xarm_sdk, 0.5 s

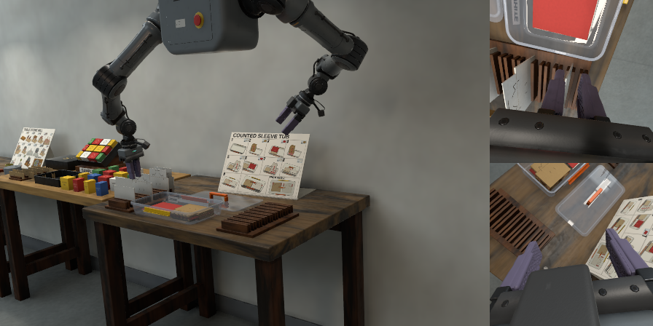R 389 71 1141, -39 56 -73, 53 79 32, 94. L 3 572 958, 10 2 -99, -99 -14 -10, 22. Base. Camera -1108 -1337 1398, 66 73 -19, 73 -68 -6
right.set_servo_cartesian([389.1, 71.3, 1141.3, 156.5, -36.7, 160.7])
right.set_gripper_position(850)
left.set_servo_cartesian([2.5, 571.8, 958.5, -174.2, 0.4, -82.0])
left.set_gripper_position(197)
base.move(0.0, 0.0, 0.0)

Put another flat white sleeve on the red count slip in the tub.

right.set_servo_cartesian([389.4, 71.1, 1141.4, 156.5, -36.7, 160.7])
left.set_servo_cartesian([3.9, 668.5, 971.5, -183.7, 0.2, -81.3])
